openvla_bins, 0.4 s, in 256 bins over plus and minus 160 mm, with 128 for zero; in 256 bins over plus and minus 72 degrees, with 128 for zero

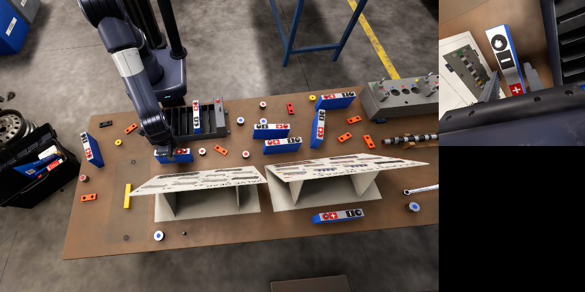R -193 27 918, 7 44 89, -2 -90 44, 45. Base. Camera 1756, -7 -44 -90

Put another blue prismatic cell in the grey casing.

128 128 128 128 128 128 1 128 128 128
